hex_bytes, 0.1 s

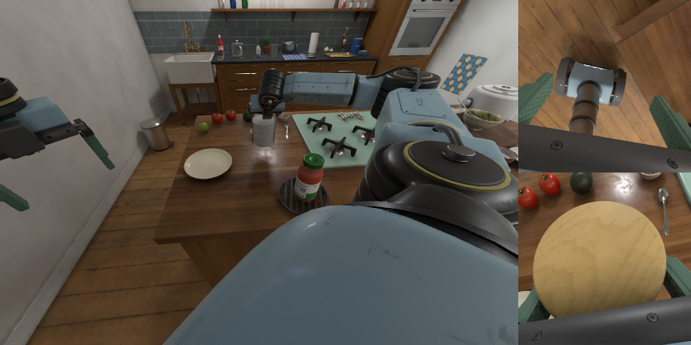R 18 306 651, -9 70 71, 99 2 10, 98. L -328 214 205, 0 100 0, 63 0 77, 110. Camera 498, 0 69 72, 100 0 0

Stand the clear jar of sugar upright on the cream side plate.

7D36D87CB8427F47BC340800800800800800800000
